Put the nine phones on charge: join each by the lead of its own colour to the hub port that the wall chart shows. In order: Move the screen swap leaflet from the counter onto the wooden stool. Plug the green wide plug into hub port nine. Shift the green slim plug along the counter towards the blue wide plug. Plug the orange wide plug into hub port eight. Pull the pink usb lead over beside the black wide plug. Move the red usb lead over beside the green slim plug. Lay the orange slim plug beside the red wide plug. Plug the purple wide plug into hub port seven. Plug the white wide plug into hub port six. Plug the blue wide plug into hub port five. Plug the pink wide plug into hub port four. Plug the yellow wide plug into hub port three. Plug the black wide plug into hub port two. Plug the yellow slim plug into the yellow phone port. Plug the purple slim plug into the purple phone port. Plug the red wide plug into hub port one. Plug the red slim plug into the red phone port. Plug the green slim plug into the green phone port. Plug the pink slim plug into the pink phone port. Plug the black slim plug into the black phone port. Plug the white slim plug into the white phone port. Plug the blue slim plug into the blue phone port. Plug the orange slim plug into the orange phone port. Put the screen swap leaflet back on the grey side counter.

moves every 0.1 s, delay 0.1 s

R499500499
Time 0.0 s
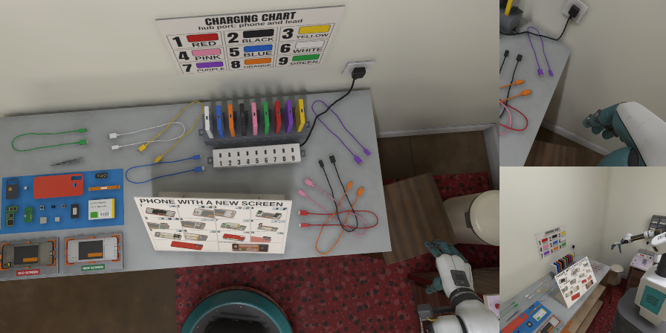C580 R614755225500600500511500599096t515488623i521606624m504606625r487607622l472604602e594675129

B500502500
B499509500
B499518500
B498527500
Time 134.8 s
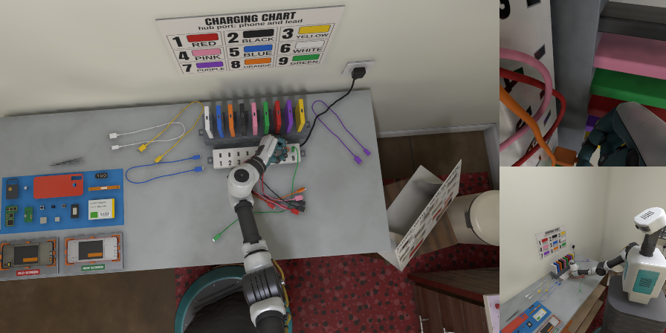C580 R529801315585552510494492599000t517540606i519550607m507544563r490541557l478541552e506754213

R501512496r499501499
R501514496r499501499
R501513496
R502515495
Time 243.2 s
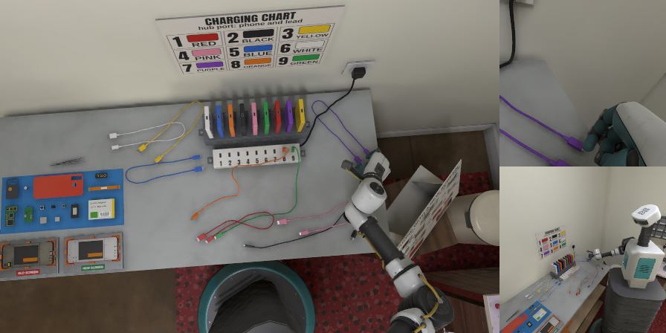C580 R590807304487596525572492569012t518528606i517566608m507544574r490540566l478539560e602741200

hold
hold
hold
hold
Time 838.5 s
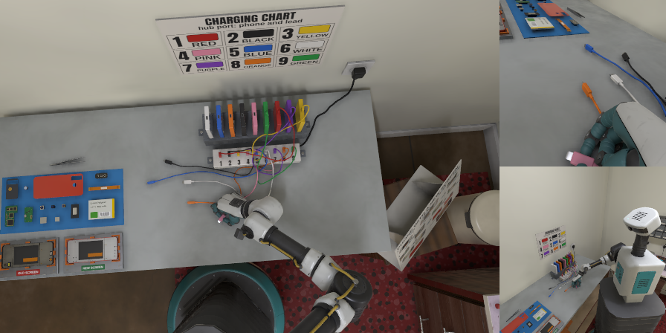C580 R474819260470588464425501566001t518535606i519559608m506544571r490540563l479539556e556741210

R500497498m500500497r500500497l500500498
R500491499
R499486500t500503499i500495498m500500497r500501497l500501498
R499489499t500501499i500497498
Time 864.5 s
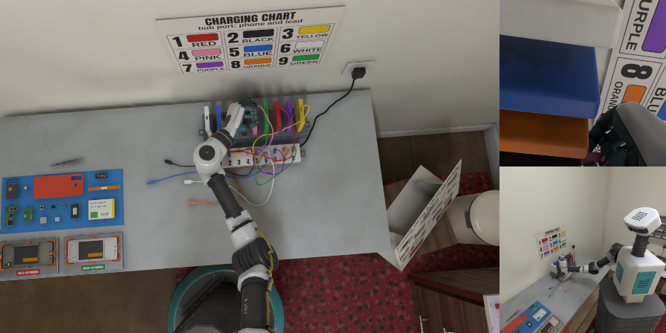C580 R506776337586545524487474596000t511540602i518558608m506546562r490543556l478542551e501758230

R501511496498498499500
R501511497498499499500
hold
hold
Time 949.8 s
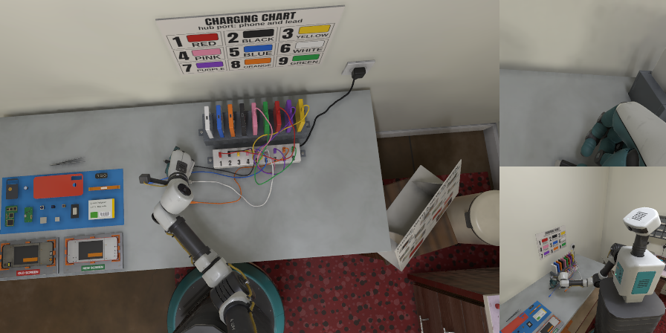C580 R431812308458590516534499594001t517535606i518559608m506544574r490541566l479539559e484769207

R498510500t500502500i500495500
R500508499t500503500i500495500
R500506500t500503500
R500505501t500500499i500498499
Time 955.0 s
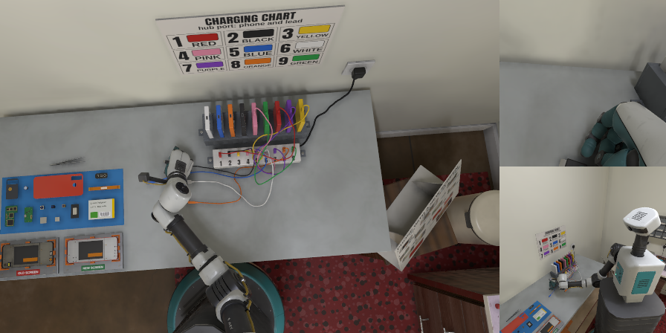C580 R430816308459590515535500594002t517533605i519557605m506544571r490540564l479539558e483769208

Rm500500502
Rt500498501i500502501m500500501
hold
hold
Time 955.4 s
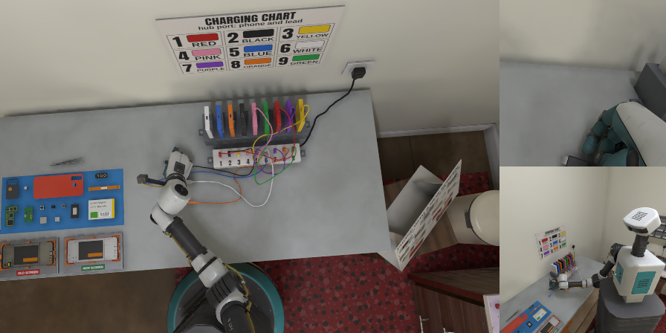C580 R430815307459590515535500594007t517532607i518563607m506544574r490540566l479539560e483769207

hold
R500501500
hold
R499501500
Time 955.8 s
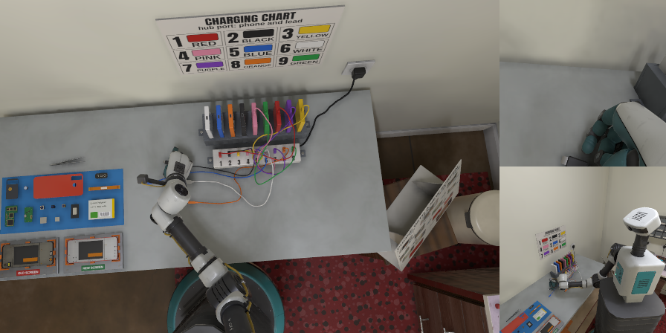C580 R430815307459590515535500594007t517531607i518563608m506543574r490540566l479539560e483769207

hold
hold
hold
hold
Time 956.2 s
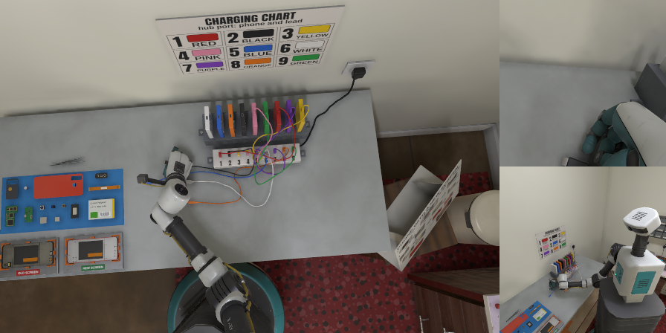C580 R430815307459590515535500594007t517531607i518563608m506543574r490540566l479539560e482769207

R500502499504498500500
R500503499508496499500
R501504498509496498500
R500503499507497499500
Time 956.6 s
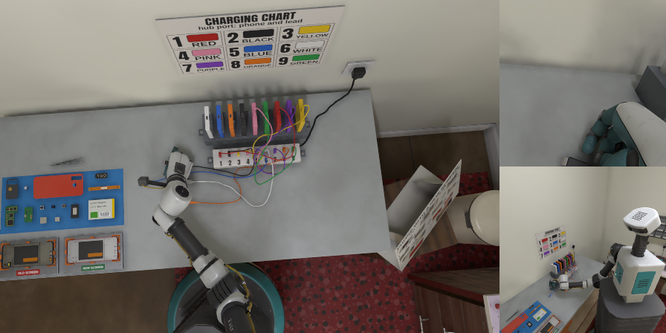C580 R430816307459589519532494595007t517531607i518563608m506543574r490540566l479539560e484770206

R500505499
R500505499502500500500
R500505499501500500500
R499505499
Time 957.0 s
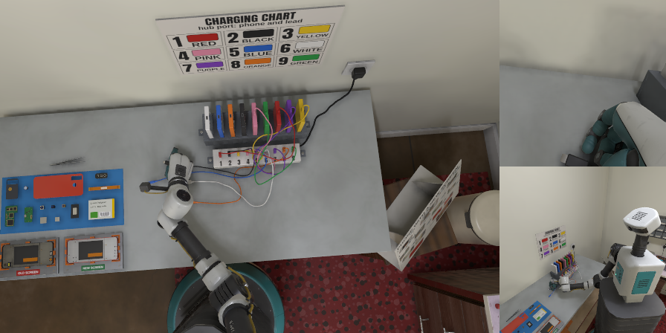C580 R430817307460588524530488595007t517531607i518563608m506543574r490540566l479539560e484770204

R499503500
hold
hold
Rt500505500i500495500
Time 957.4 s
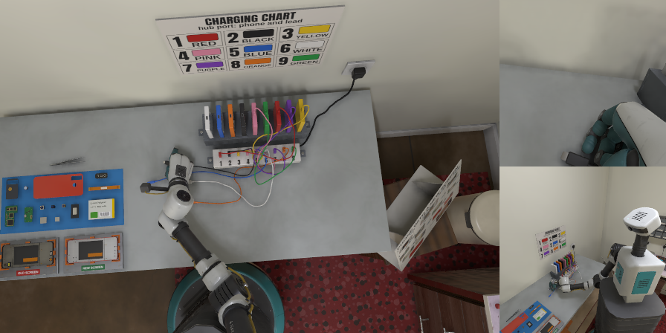C580 R430818307460588524529488595007t518531606i518563608m506543574r490540566l479539560e484770205

hold
Ri500495500
Rt500498500i500499500
Rt500500499i501498498m500500499r500500499l500500499
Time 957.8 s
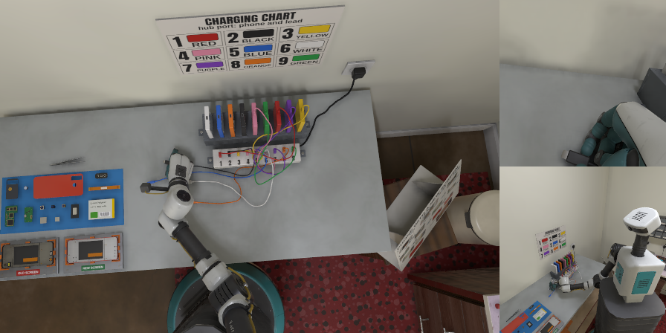C580 R430818307460588524529488595002t518535606i518560608m506543574r490540566l479539560e484770205

Rt500501499i501497498m500500497r500500497l500500497
Rt500503499i501496498l501500497
Rm500500497r500500497
Ri500497499m500500497r500500497l501501498
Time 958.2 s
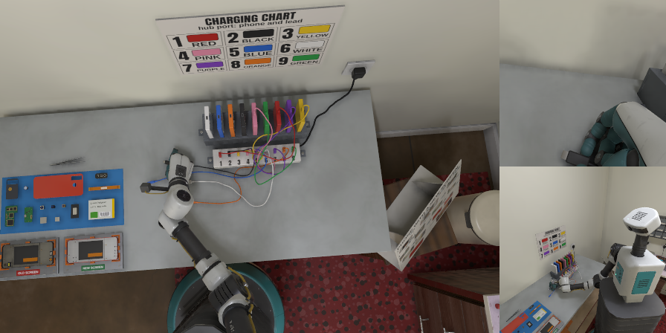C580 R430818307460588524529488595002t518534606i519559607m507544572r490540563l479539557e484770205

Rt500503499m500500497
R500502499498500500500m500500497r500501498l500501498
R500502499495500501500m500500497
R500503500493500502500
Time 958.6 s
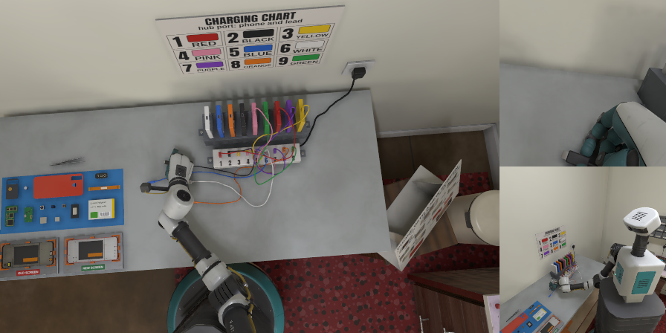C580 R430818307459588523529489595002t518534606i518559607m507544568r490541561l479540555e484770205

R500503500491500503500
R500503499492500502500
hold
hold
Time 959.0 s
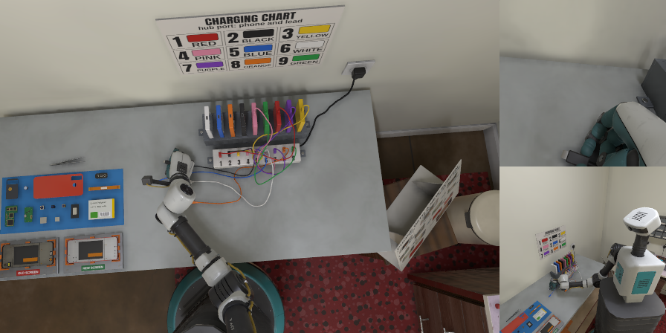C580 R430819307456589513530500596002t518535605i518559607m507544566r490541560l479540554e484769208

R499502498499500500500
hold
hold
hold
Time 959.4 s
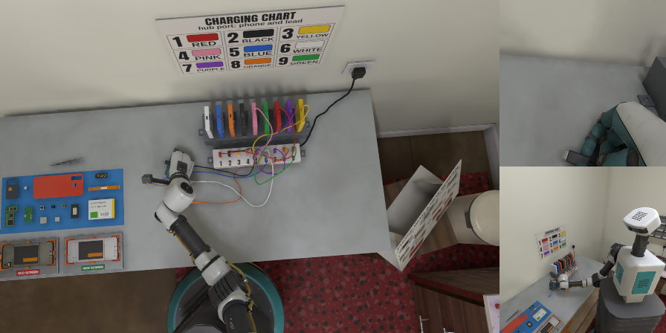C580 R430819307456589512529502596002t518535605i518559607m507544566r490541560l479540554e484769208

R500501499r500501499
R500499499
R499497499m500500501
R499495499t500503499
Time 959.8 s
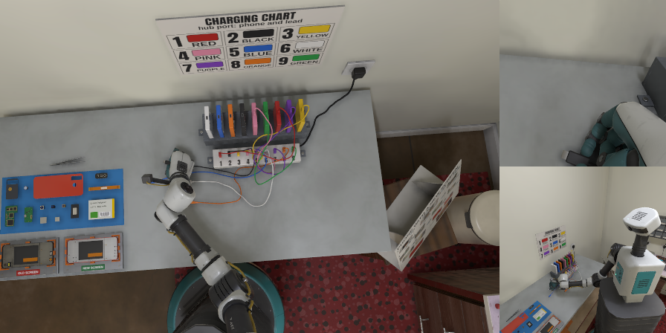C580 R430818307456589512529502596002t518534606i518558607m507544566r490542559l479540554e484769208

R500493498t500504498i501496499m500501499l500501499
R502491496t500502499i500498500
R502489496m500500499
R502488495m500500501
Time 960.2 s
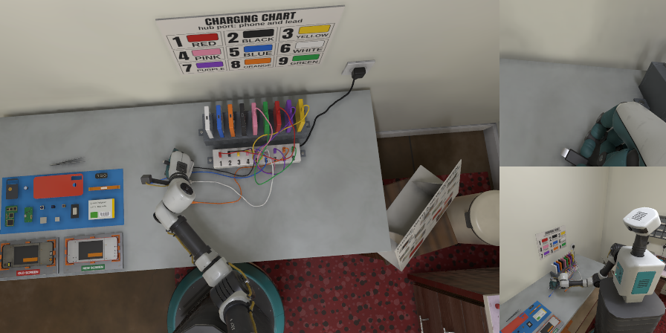C580 R431815306456589512529502596002t518534606i518558608m507544566r490542559l478541553e485769207

R504490492500499500500t500503499
R508494488500497500500
R512496484500495500500
R515497480499493500500
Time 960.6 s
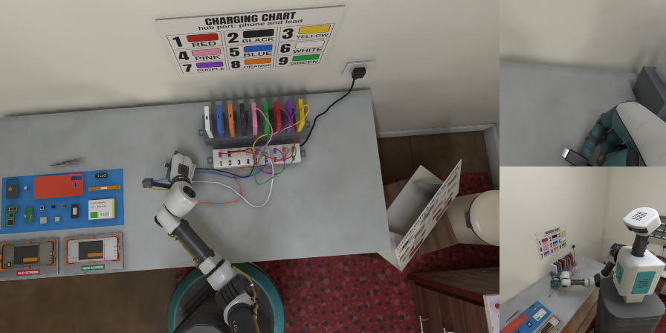C580 R434811301456589510526502597002t518535606i518558608m507544567r490542559l478541553e491771203

R515497478499492500500
R515498478499492500500
R516498478499493500500
R515498478498493500500
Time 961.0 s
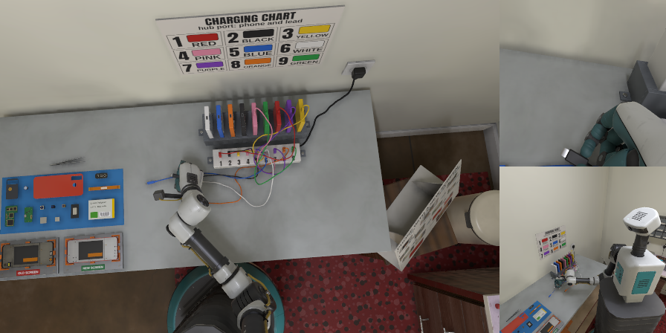C580 R440810293455589505516503599002t518535606i518558608m507544567r490542559l478541553e499773199

R515498479498493500500
R515499479499493500500
R515502481499494501500
R514505483499495501500
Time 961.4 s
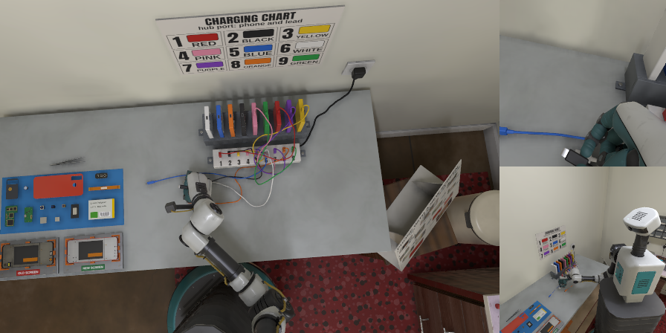C580 R446809284455589499506505600002t518535606i518558608m507544567r490542559l478541553e511772195

R514506484499495500500
R513506483499495500500
R512505484499495500500
R510505487499496500500
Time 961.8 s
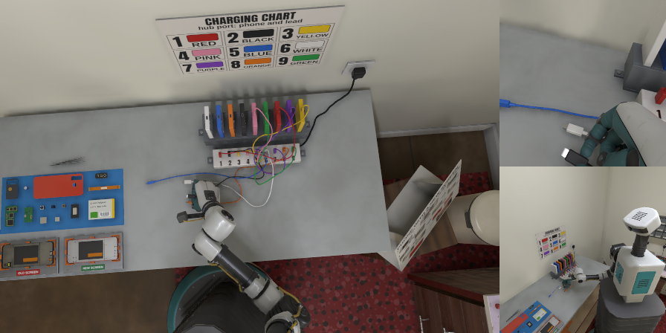C580 R453811276455589493498507600002t518535606i518558608m507544567r490542559l478541553e524770190

R506503492
hold
hold
hold
R500501500
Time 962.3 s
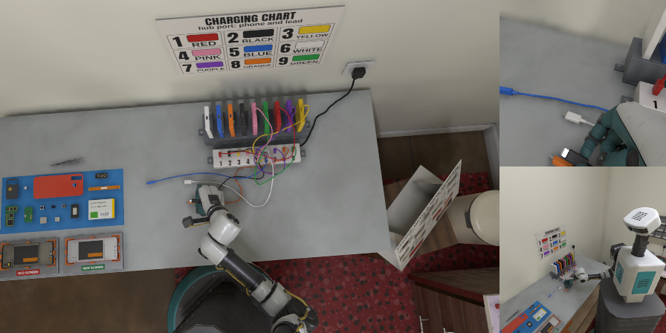C580 R454812274455589492497507600002t518535606i518558608m507544567r490542559l478541553e527769189

R499501500
R494503500498497499500
R488504499496495499500
R486505499495494499500
R487505499495494499500
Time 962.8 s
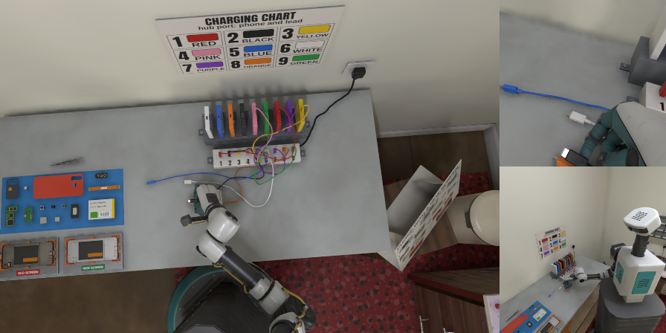C580 R452812274456589488493510599002t518535606i518558608m507544567r490542559l478541553e525769191

R491504499496496500500
R495504499498498500500
R498505499
R499505500
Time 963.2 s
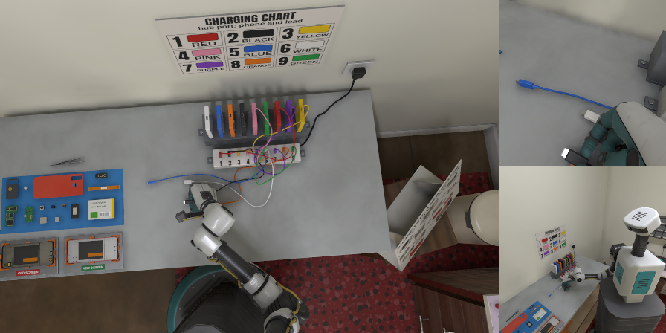C580 R449814274457588481487515598002t518535606i518558608m507544567r490542559l478541553e521770194

R500504500
hold
hold
R499502499502501500500
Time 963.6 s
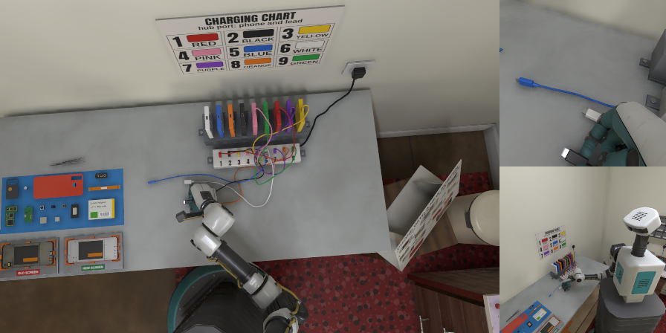C580 R449815274457588481487515598002t518535606i518558608m507544567r490542559l478541553e521770194

R499503499504502500500
R500504498505502500500i500499500l500499501
R500504498505502501500
R500505498505503501500t500502499r500499501
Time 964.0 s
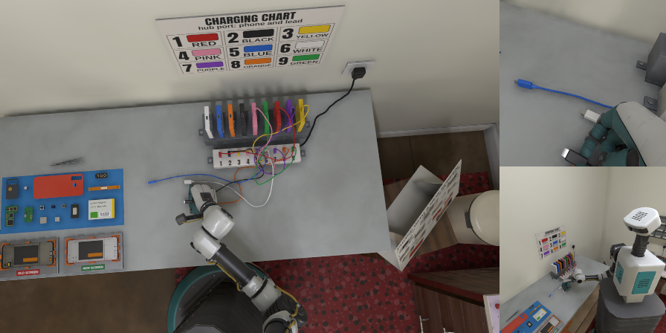C580 R449815274457589486489511599002t518535606i518558608m507544567r490542559l478541554e520771191

R499504499505503500500m500500501
R499504499
Rt500502499m500499502r500500501l501500501
hold
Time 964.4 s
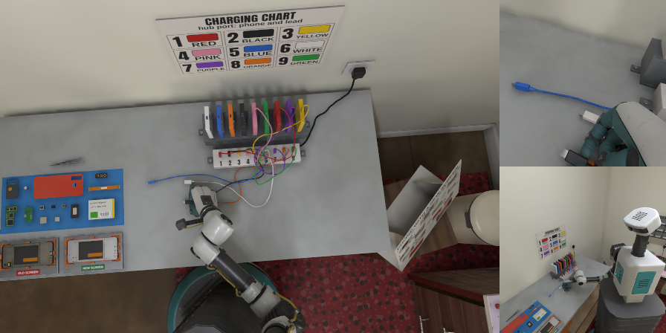C580 R449816274456589493492504600002t518534606i518558608m507544567r490541560l478540554e519772187

hold
R500504499502502501500t500502499r500500501l500500501
R500505499504503501500m500500501
R500506498505503501500
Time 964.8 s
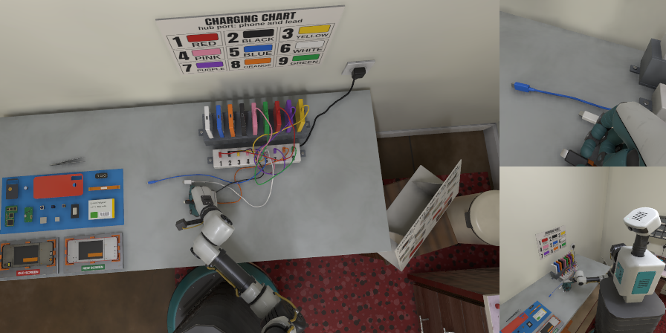C580 R449816274455589494493503600002t518534606i518558607m507543569r490541561l479540555e519772187

R499506498505503500500
R499506498504503500500
R499507499504502500500
hold
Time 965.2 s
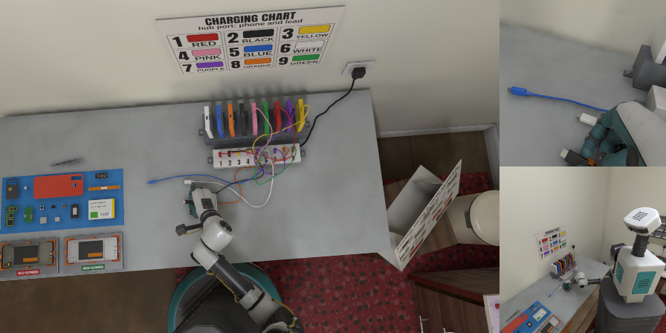C580 R449816274454589503497495600002t518534606i519557607m507543569r490541562l479540556e517772182

R500506498
hold
hold
hold
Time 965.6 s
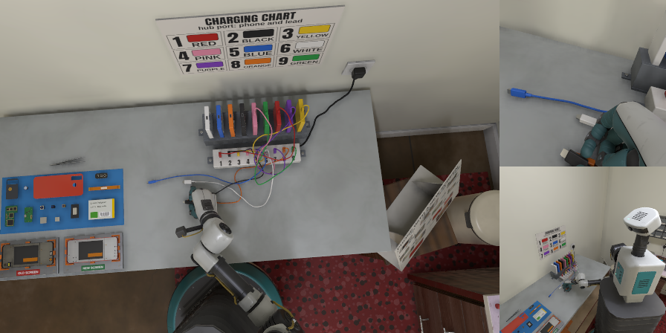C580 R448816274454589505498493600002t518533607i519557606m507543569r490541562l479540556e517773181

hold
hold
hold
hold
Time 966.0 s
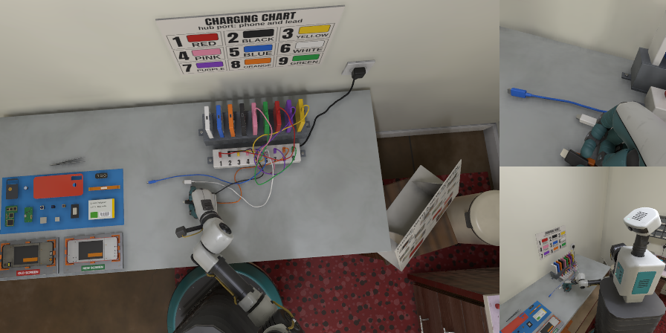C580 R448816274454589505498493600002t518533607i519557606m507543569r490541562l479540556e517773181

hold
hold
hold
hold
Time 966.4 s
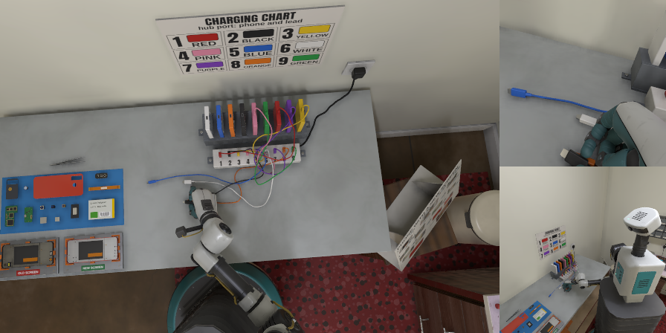C580 R448816274454589505498493600002t518533607i519557606m507543569r490541562l479540556e517773181

hold
hold
hold
hold
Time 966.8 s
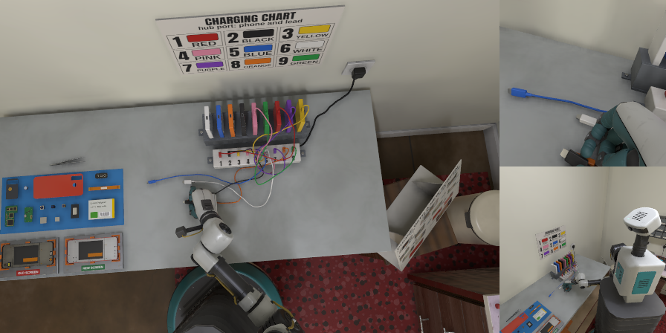C580 R448816274454589505498493600002t518533607i519557606m507543569r490541562l479540556e517773181

hold
hold
hold
hold
